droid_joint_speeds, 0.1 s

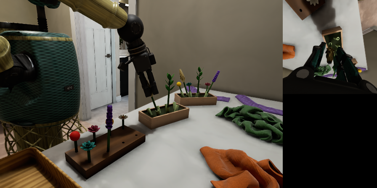R joints 143 29 44 114 -49 -42 24, 688 -25 165, 19 33 -92, -53 83 19, 36. Torso joints 476. Camera 945 -607 334, -43 85 -29, 89 46 2

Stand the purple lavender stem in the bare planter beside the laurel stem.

[0.01, 0.00, 0.00, 0.01, 0.00, 0.00, 0.01, 0.68, 0.000]
